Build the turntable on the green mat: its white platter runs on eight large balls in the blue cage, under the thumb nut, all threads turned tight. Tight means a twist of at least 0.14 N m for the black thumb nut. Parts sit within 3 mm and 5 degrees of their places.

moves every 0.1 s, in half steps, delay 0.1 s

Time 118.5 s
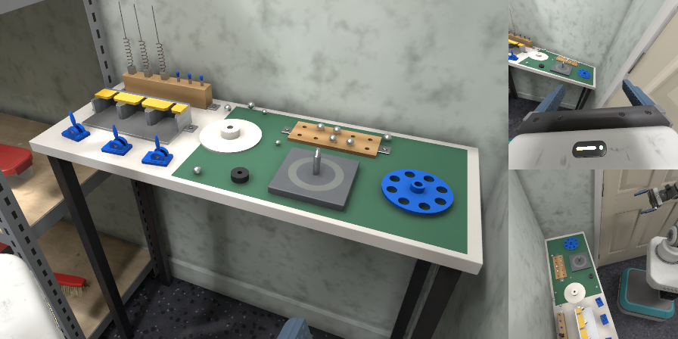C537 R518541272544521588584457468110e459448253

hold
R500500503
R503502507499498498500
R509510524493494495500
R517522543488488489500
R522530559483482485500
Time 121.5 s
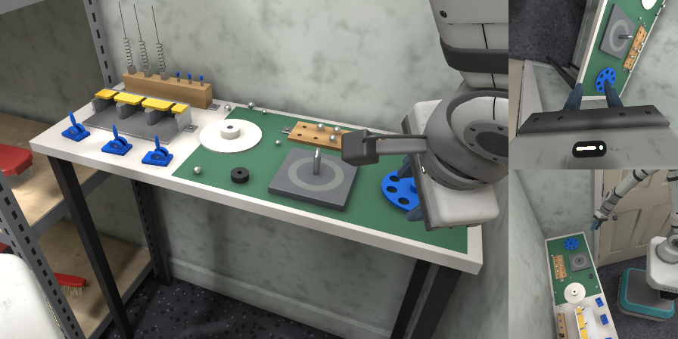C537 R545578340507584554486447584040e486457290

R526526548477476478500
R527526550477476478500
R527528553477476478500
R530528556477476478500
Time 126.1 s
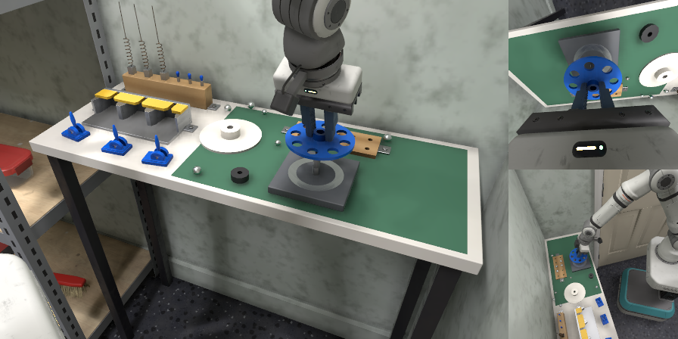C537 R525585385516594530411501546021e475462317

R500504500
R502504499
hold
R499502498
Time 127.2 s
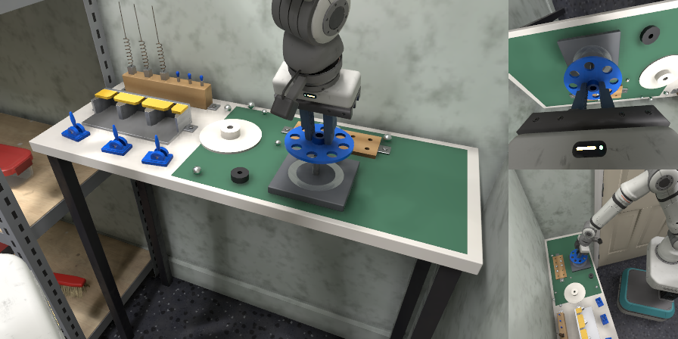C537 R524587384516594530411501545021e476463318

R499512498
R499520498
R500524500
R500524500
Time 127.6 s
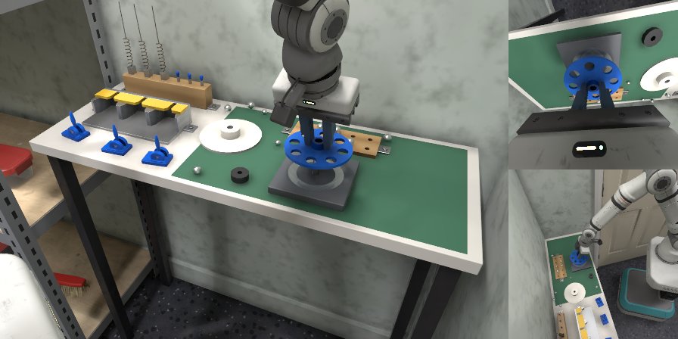C537 R524590384516594530411501545021e477464319

R500524500
R500524500
R500524500
R499524498
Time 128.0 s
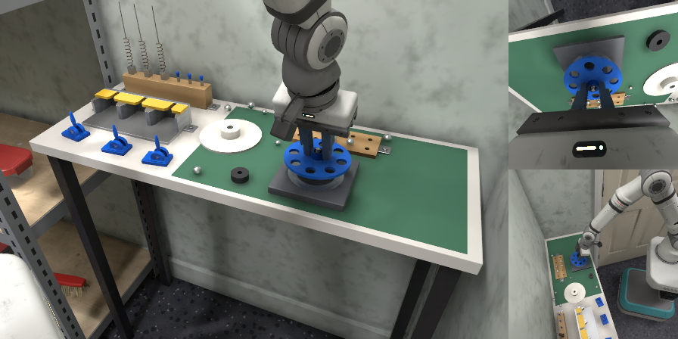C537 R524595384516594530411501545021e479467322

R500524500
R500522500
R500514500
R500506500
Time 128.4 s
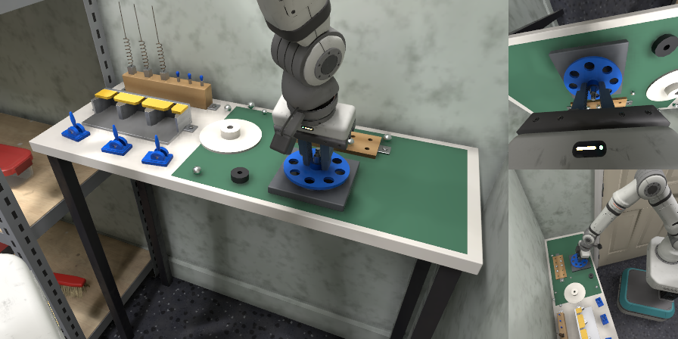C537 R524600384516594530411501545021e481469324

hold
R500500500
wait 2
R500500500500502500510
hold
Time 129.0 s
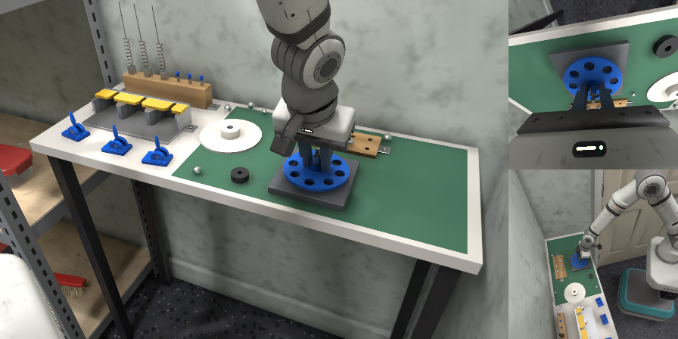C537 R524600384516594530411501545021e481469324

R500500500500500500500
hold
hold
hold
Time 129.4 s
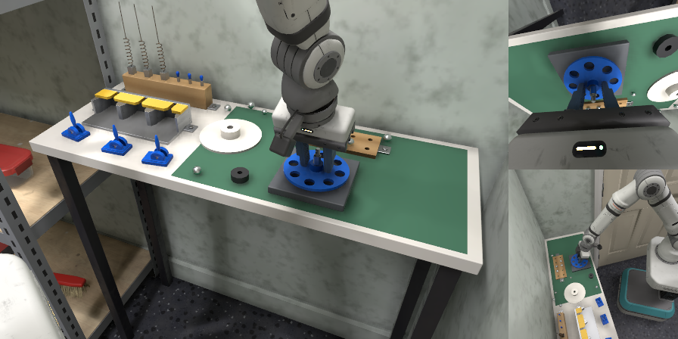C537 R524600384516594530411501545031e481469324

R500496500
R500486500
R500460500500502500500
R497434500500506500500
R482414499502510499500
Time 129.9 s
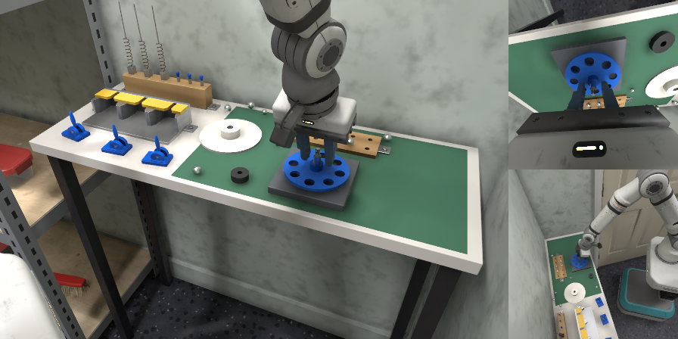C537 R524593384517594530412501547031e478466321

R461416503502512499500
R431452507500516500500
R407498508500518500500
R396530512500518500500
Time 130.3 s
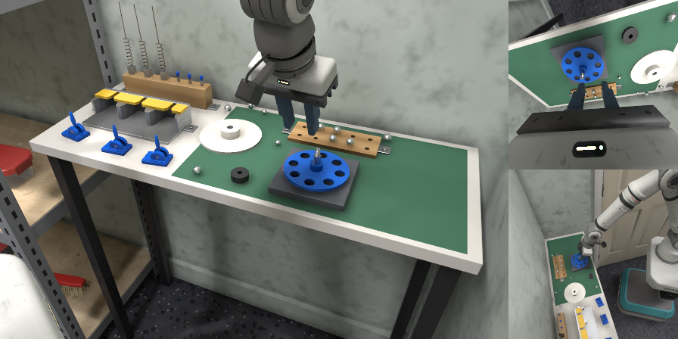C537 R512583385520594529417501556031e467459316

R398540510503518500493
R402542509503518500500
R404542508503516500500
R407542508501516502500
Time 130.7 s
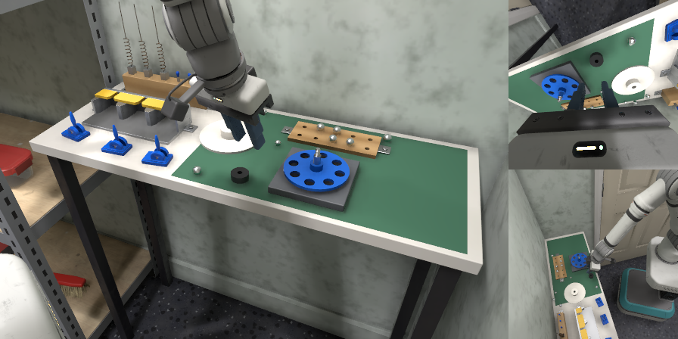C537 R491591387524593527424501565024e459459322

R411540507501514502500
R425534506501512502500
R441526504500508500500
R461518503500506500500
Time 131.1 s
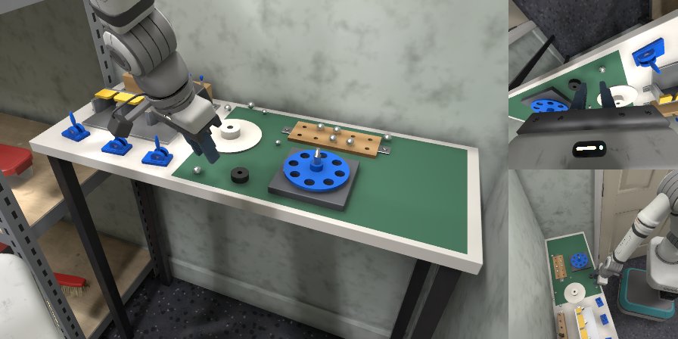C537 R476598388526593525430500571024e451462329

R474512503
R486506501
R493502501
hold
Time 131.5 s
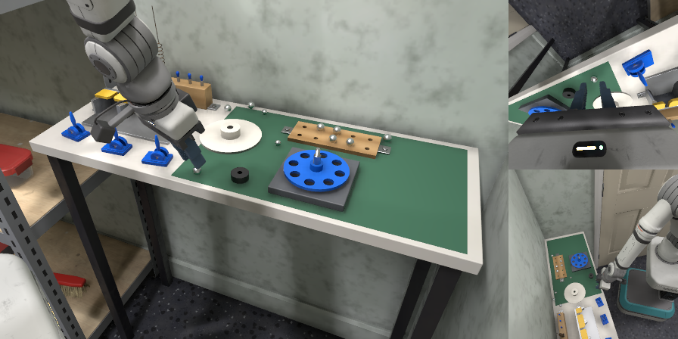C537 R472600388526593525431500572024e449463330

hold
hold
R503506503
R505514506
R508526509
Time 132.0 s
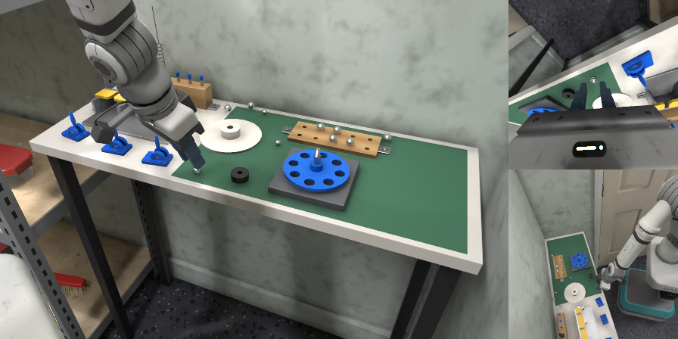C537 R472601389526593525431500572024e450464332

R508532509
R508526507
R505514503
hold
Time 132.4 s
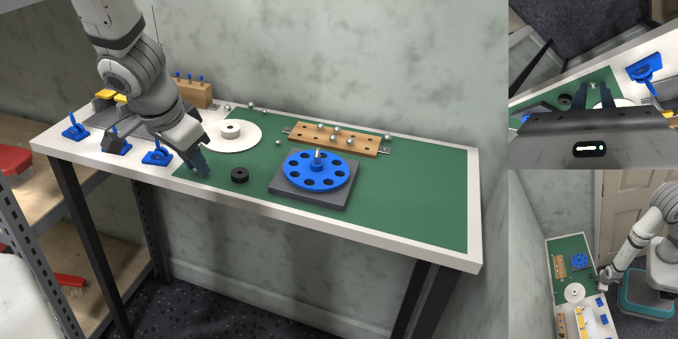C537 R474606391526593525430500572024e451468336

hold
hold
R500498500500500500476
hold
hold
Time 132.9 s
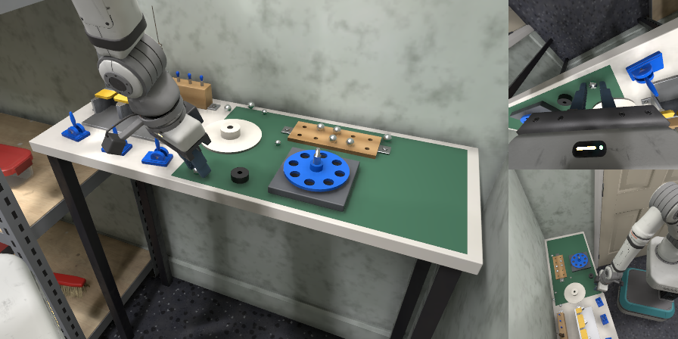C537 R474606391526593525430500572024e451468336

hold
hold
hold
hold
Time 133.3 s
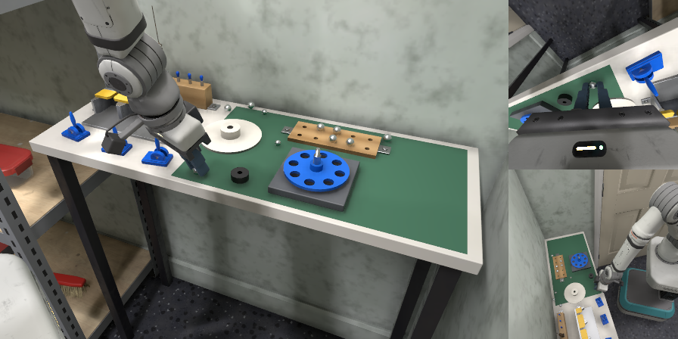C537 R474606391526593525430500572014e451468336

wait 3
R499496498
R505490496
R524476488500504500500
R551466480500508500500
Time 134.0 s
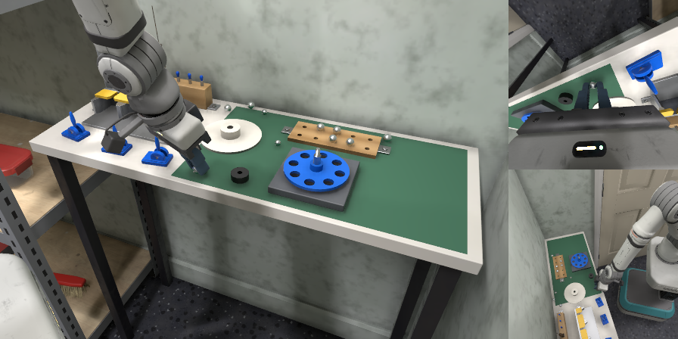C537 R475604390526593525431500572014e452466334

R577466471502514499500
R596474466502518499500
R608482465500520500500
R610484465500522500500
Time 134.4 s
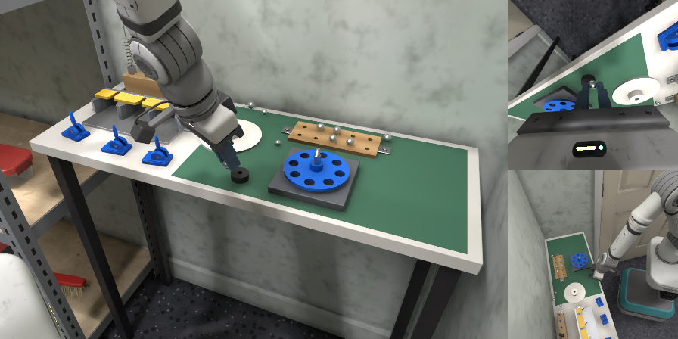C537 R494598384529593523440499580014e460463327

R606484466499522498500
R599486469500518497500
R584494473500514497500
R569502480502510499500
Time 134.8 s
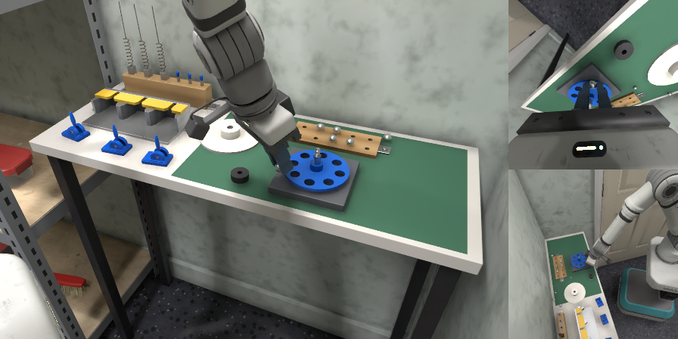C537 R514596377532593519451499587014e470463323

R547510485500508500500
R531514491
R516514495499502498500
R509512498
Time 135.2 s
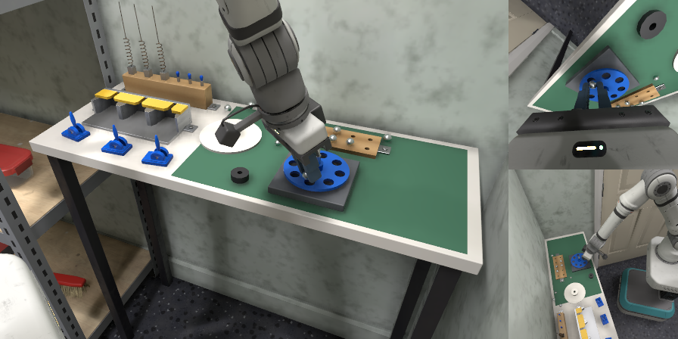C537 R521599375533593517454500589014e474466324

R502508499
hold
hold
hold
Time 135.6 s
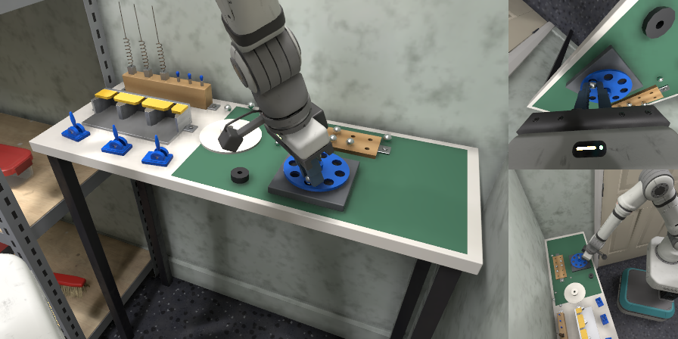C537 R522600375533593517454500589014e475466324

R500500500500500500510
hold
hold
hold
hold
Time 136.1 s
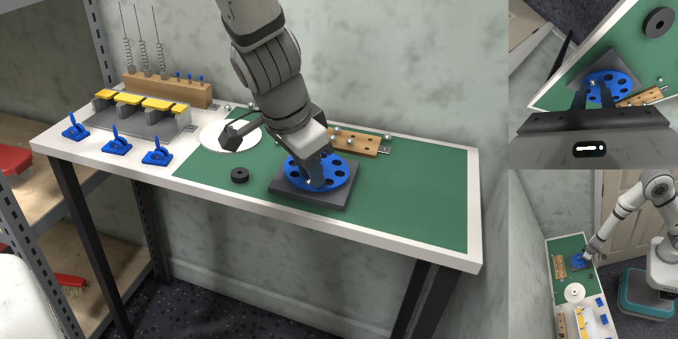C537 R522600375533593517454500589024e475466324

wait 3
R500494500
R500484500500498500500
R498458501500490500500
R496432508503480500500
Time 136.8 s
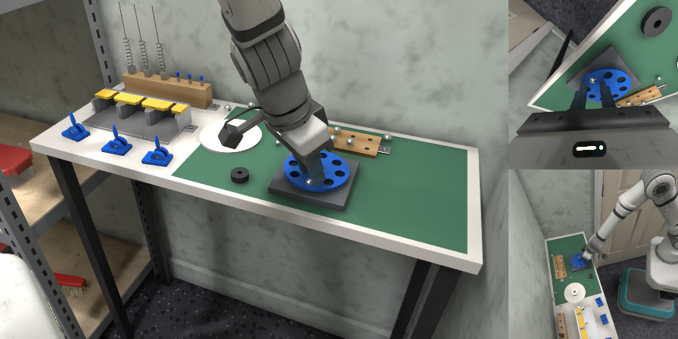C537 R522596375533593518452500588024e473464322

R487422528504470499500
R475434548504464499500
R466464566503460497500
R464490573504458499500
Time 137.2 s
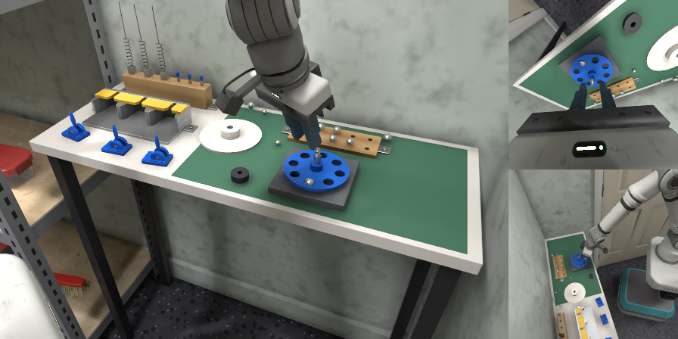C537 R517583384528592528433498574024e468459316

R464512573504458499500
R467518570506458498500
R466520566506458498500
R466518566504458499500
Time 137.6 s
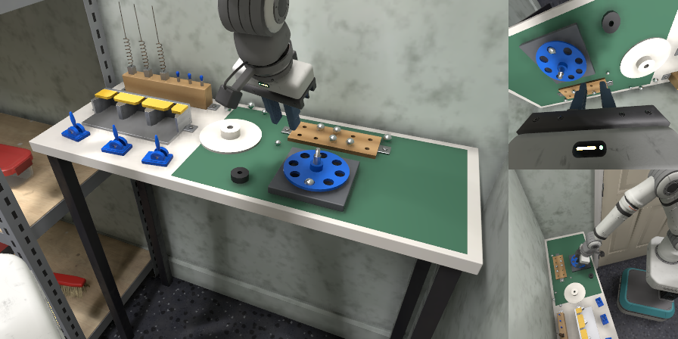C537 R510586398520590538414497551024e468463323

R465518564503458497500
R465516564504458499500
R466516563506460498500
R465518564506460498500
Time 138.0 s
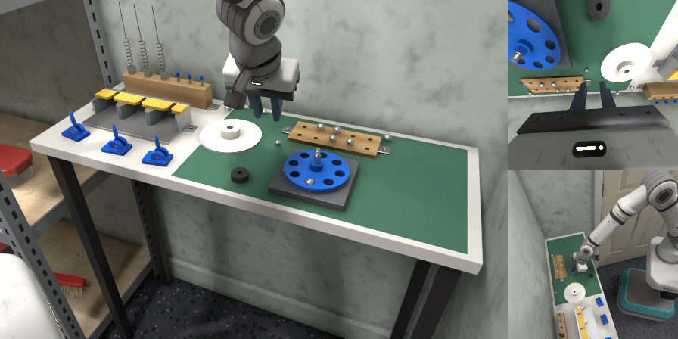C537 R503590411509589544403497525024e469468330

R463518566504458499500
R463518566504458499500
R464518567504458499500
R461520570506458498500
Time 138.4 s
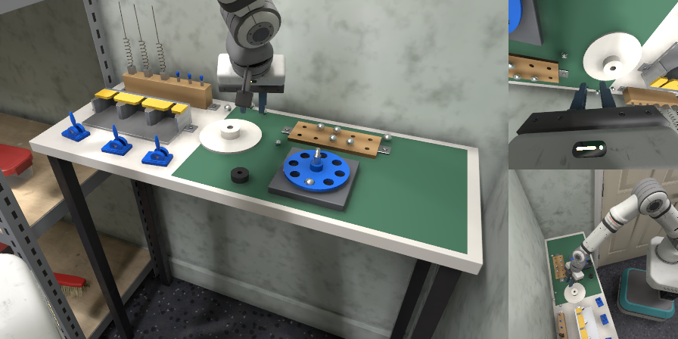C537 R495594425496588548400498496024e470475338

R462520571506460498500
R461520570504464499500
R465518562503470500500
R472516551503478500500
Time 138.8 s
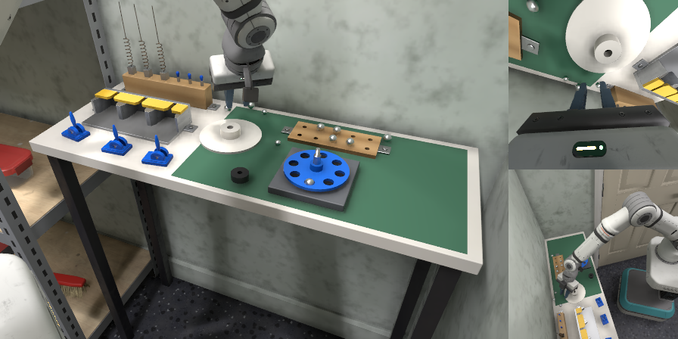C537 R487598438484587547404499470024e470485347

R482510535502486499500
R488506523502492499500
R494502512502496499500
R497500505
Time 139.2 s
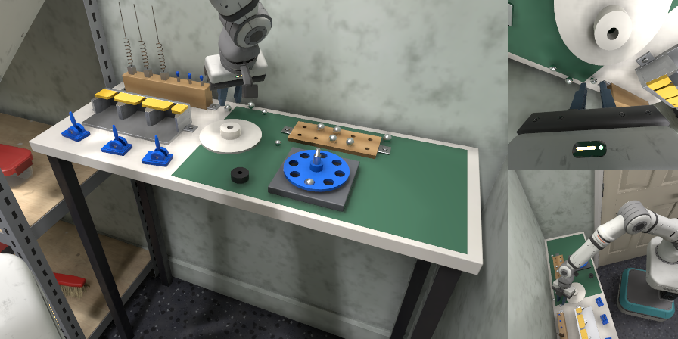C537 R484600444482586547407500463024e470489350

hold
hold
hold
R498506504
R496512508
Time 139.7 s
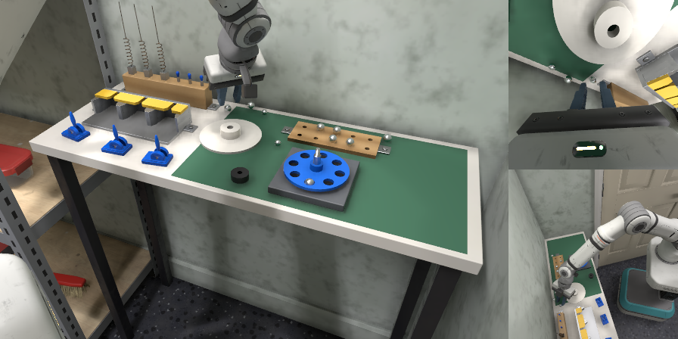C537 R484600444482586547407500463024e469489351

R494524515
R493528516
R494522512
R498512507
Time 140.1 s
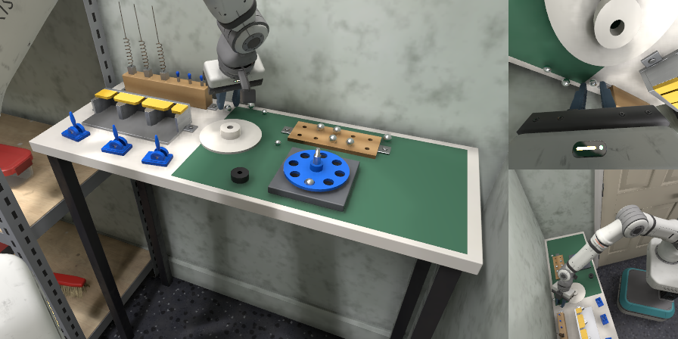C537 R483605447482586547407500463024e469494353

hold
hold
R500498500501500502476
hold
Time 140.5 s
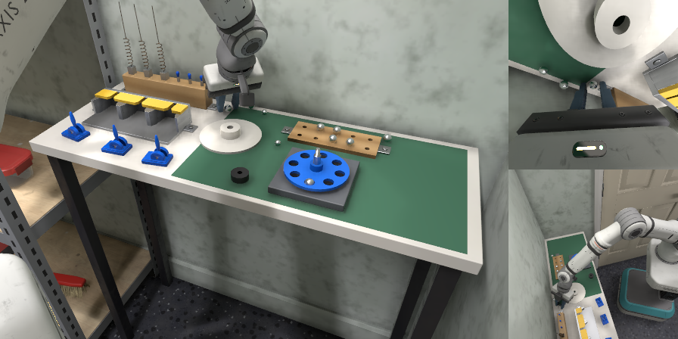C537 R483606448482586547407500463024e469494354

R500500500500500500500
hold
hold
hold
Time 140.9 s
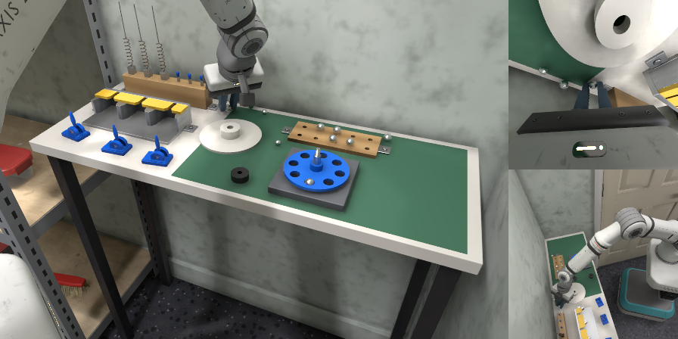C537 R483605448481586547407500463014e469494354

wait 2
R500496497
R504488492
R515476470500506500500
R529468446497514500500
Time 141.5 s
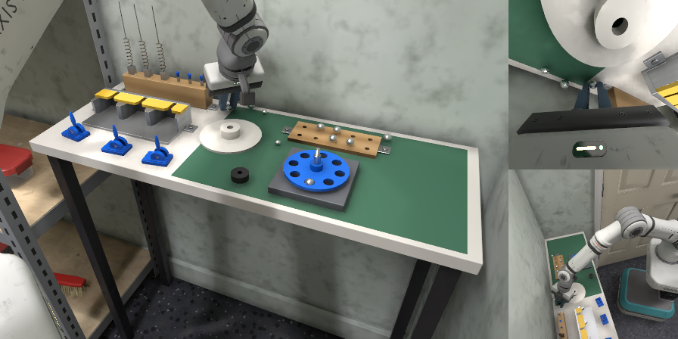C537 R485603444483586548406500466014e470491352

R543470419494524499500
R553478403492530499500
R557484395490534500500
R558486394490538500500
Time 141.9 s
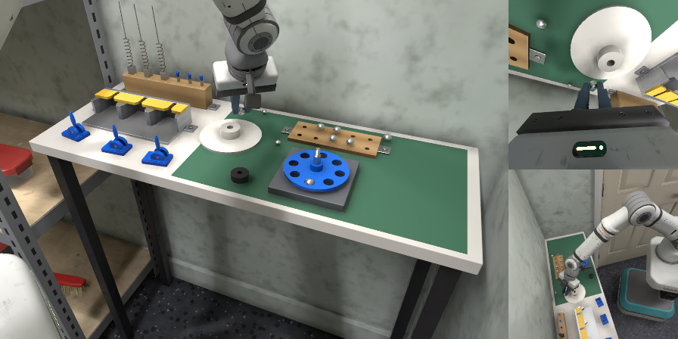C537 R494598427491588546401499483014e472480342

R557488395490540500500
R556488394492538499500
R557490395492536499500
R555492399492532499500
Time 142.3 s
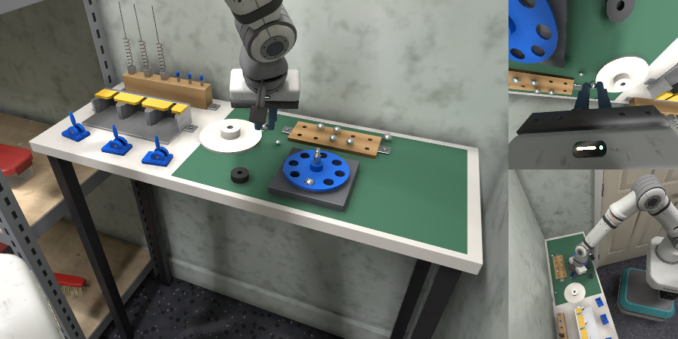C537 R506596406503591542401499510014e474471331

R546498414492526499500
R536504430494520499500
R527512450496514498500
R519518467497508500500
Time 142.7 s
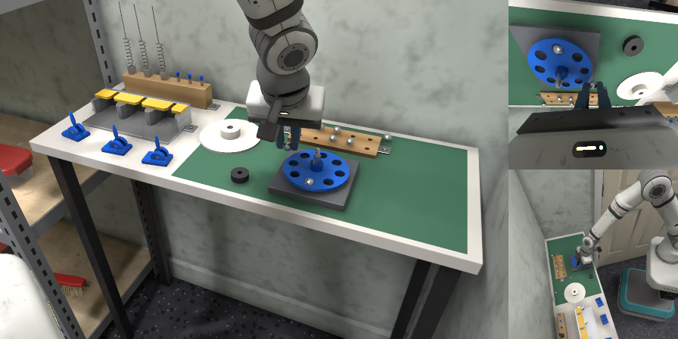C537 R514596391510592537403500525014e477467325

R509518482
R504514492500502500500
R500508497
hold
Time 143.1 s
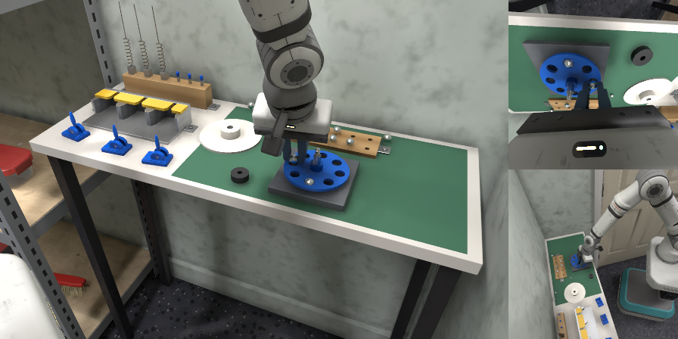C537 R515599389510592537404500527014e478468325

hold
R500500500
hold
hold
R500500500500500500510
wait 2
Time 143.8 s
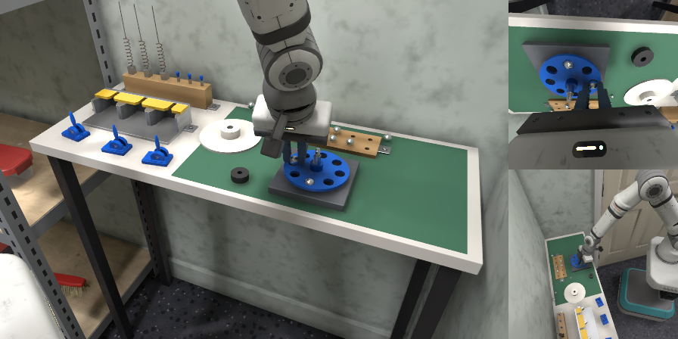C537 R515600389510592537404500527018e478469325

hold
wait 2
R500494500
R502490506
R513482526500504500500
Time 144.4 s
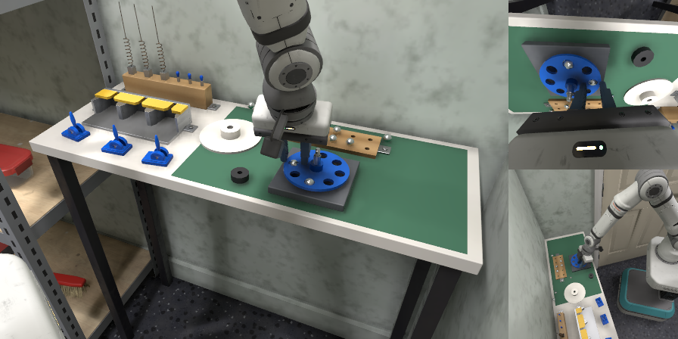C537 R515599389510592537404500527024e478468325

R525478550502508499500
R537486575502512499500
R546498592504516499500
R548508595504516499500
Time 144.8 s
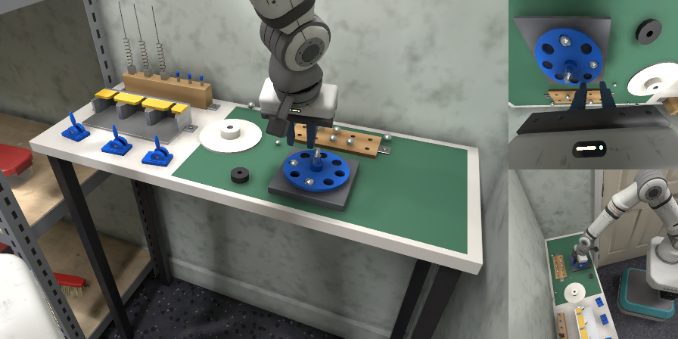C537 R521596400513592537406500533024e479473330

R542508584504516499500
R534504565503512497500
R525504550502508499500
R516504533502506499500
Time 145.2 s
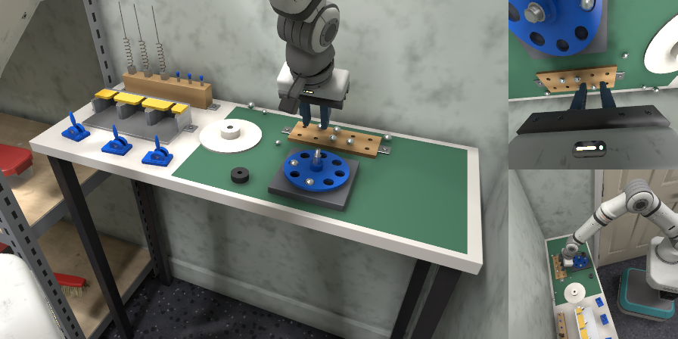C537 R529597416517591537409500542024e482481338

R509502521
R506500511
hold
hold
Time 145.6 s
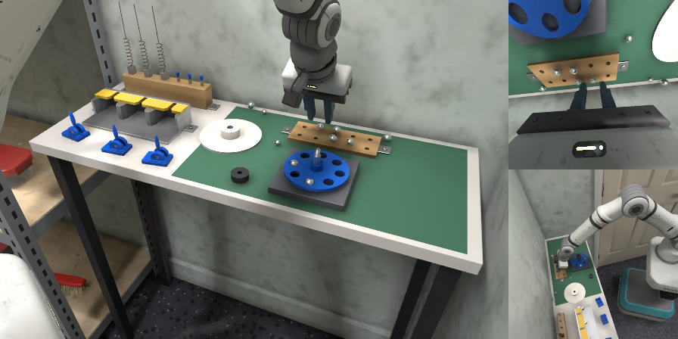C537 R531598421518591537410500544024e482484339

hold
R500506503
R502514506
R506526511
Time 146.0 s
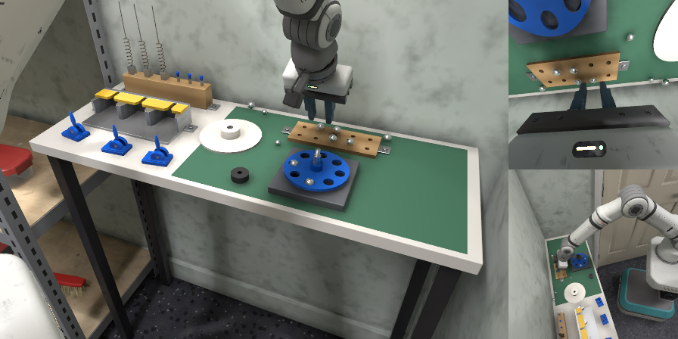C537 R531599421518591537410500544024e483485340

R507530512
R506524511
R502512506
hold
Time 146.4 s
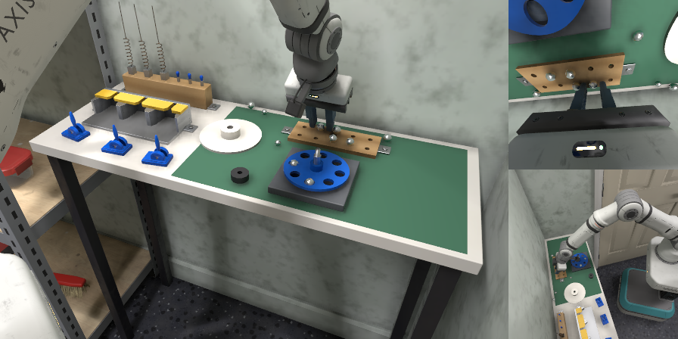C537 R532604423518591537410500544024e484489343

hold
R499500498500500500476
hold
hold
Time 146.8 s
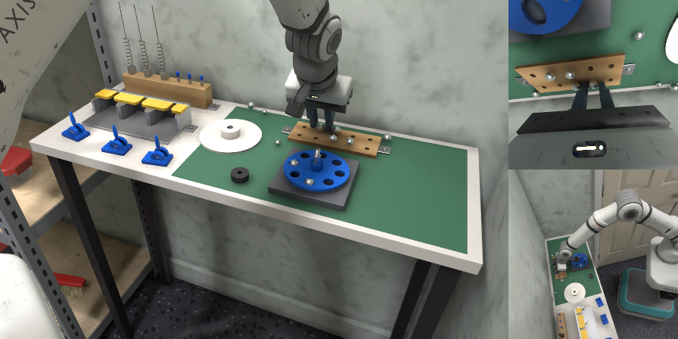C537 R532604423518591537410500543015e484489343

hold
hold
hold
R499494498
R499488493
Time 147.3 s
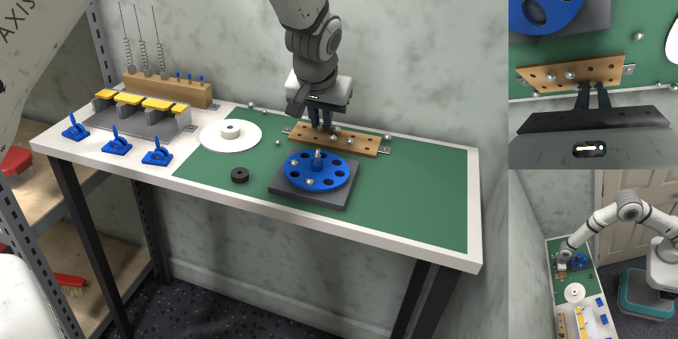C537 R532604423518591537410500544014e484488342

R495474471500502500500
R492464442498504501500
R488464415497508503500
R486472403497510503500
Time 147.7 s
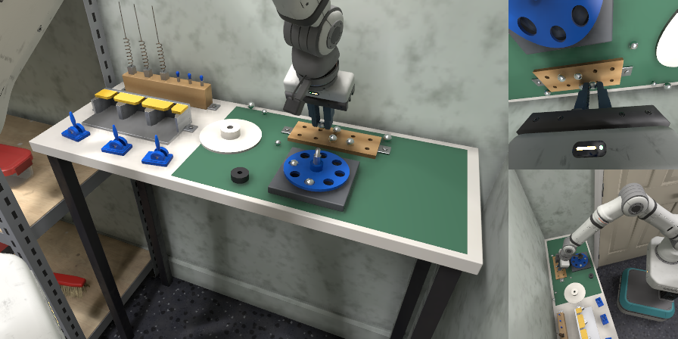C537 R531598413519591536411500546014e482480336

R488486409498508501500
R493496424498506501500
R495508445
R496514463498504501500
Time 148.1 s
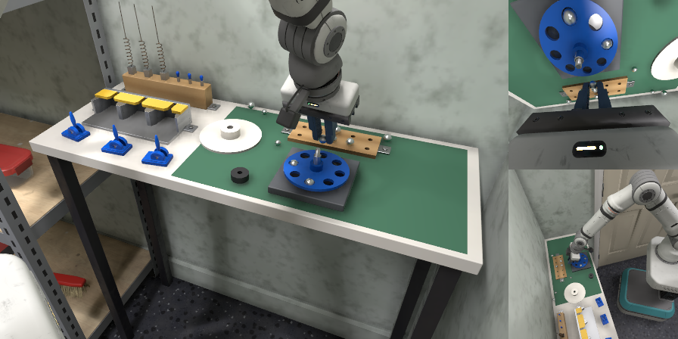C537 R529596397520592535414500550014e481472328

R496518480
R499514493
R500510497
hold
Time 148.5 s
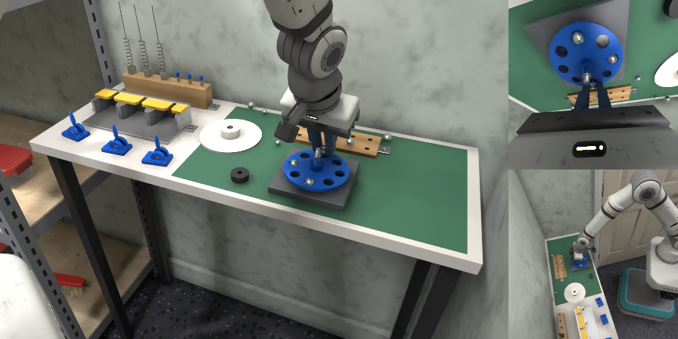C537 R529600394520592534414500551014e482473328

hold
hold
R500500500500500500510
hold
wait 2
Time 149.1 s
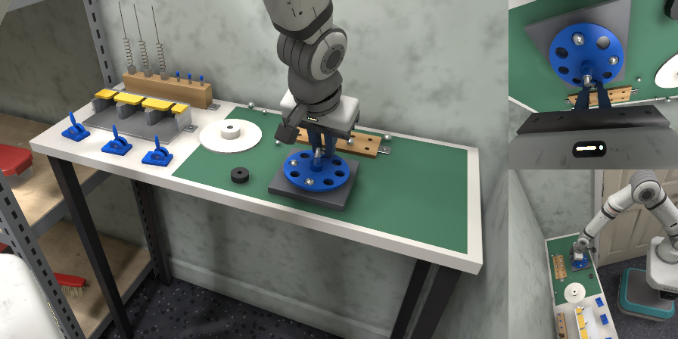C537 R529600394520592534414500551020e482473328

hold
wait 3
R500496500
R501492504
R507484518
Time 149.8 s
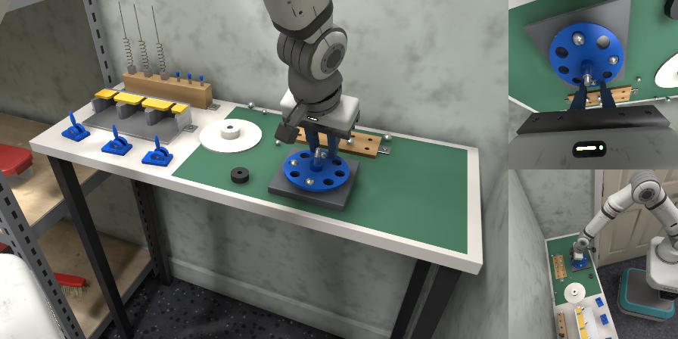C537 R529599394520592534414500551024e482473328

R515482534502498499500
R522490549502496499500
R522500556502496499500
R520504551
